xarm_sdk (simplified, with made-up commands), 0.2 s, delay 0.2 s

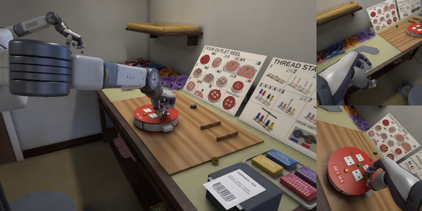R 570 -338 870, 13 7 -99, 88 44 14, 11, tips 10 34 124, 25 56 125, 7 62 126, -10 42 56, -22 41 51. L 422 360 1030, -10 -36 -93, -97 23 2, 27, tips 15 -14 124, 21 -77 125, 6 -34 76, -9 -32 67, -20 -34 61. Base. Camera 162 -966 1225, 49 78 -39, 85 -53 0
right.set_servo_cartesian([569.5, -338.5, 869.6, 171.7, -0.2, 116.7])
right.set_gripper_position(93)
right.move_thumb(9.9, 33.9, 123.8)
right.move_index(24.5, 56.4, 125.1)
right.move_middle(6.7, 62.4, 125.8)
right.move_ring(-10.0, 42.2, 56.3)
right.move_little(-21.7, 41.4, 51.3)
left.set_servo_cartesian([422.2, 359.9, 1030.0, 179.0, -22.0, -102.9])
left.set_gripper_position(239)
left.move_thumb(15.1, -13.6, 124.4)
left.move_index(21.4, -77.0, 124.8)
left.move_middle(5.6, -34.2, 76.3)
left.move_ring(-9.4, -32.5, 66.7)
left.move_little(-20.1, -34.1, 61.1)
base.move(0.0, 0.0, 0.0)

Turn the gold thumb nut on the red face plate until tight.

right.set_servo_cartesian([570.2, -338.4, 869.7, 171.7, -0.2, 95.7])
right.set_gripper_position(0)
right.move_thumb(22.4, 61.0, 112.8)
right.move_index(21.5, 45.2, 120.0)
right.move_middle(5.6, 46.0, 118.2)
right.move_ring(-10.1, 42.7, 55.7)
right.move_little(-21.1, 40.6, 51.8)
left.set_servo_cartesian([422.1, 359.6, 1029.8, 178.9, -22.0, -102.9])
left.set_gripper_position(238)
left.move_thumb(15.3, -13.6, 124.4)
left.move_index(21.4, -76.8, 124.8)
left.move_middle(5.6, -33.9, 76.5)
left.move_ring(-8.9, -32.3, 67.2)
left.move_little(-18.8, -33.8, 61.7)
